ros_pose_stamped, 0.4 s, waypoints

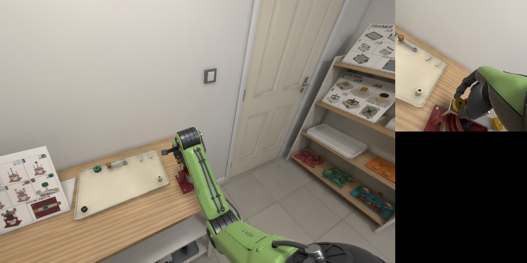R 608 -198 1051, 2 -1 -100, 99 -14 2, 3, tips 3 34 125, 26 60 125, 7 45 70, -10 42 62. Base. Camera 127 -40 1581, 71 -36 -61, -46 -89 0
pose: {position: {x: 0.6075, y: -0.1981, z: 1.0514}, orientation: {x: 0.753, y: 0.657, z: 0.005, w: 0.009}}
gripper: {position: 0.0033}
thumb: {thumb_x: 0.0032, thumb_y: 0.0341, thumb_z: 0.1247}
index: {index_x: 0.0258, index_y: 0.0599, index_z: 0.1251}
middle: {middle_x: 0.0068, middle_y: 0.0449, middle_z: 0.0697}
ring: {ring_x: -0.0101, ring_y: 0.0420, ring_z: 0.0617}
base: {forward: 0.0000, left: 0.0000, turn_left: 0.000}

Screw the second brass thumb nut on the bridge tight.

pose: {position: {x: 0.6075, y: -0.1985, z: 1.0512}, orientation: {x: 0.754, y: 0.657, z: 0.004, w: 0.009}}
gripper: {position: 0.0000}
thumb: {thumb_x: 0.0165, thumb_y: 0.0400, thumb_z: 0.1216}
index: {index_x: 0.0165, index_y: 0.0539, index_z: 0.1223}
middle: {middle_x: 0.0068, middle_y: 0.0448, middle_z: 0.0688}
ring: {ring_x: -0.0100, ring_y: 0.0420, ring_z: 0.0618}
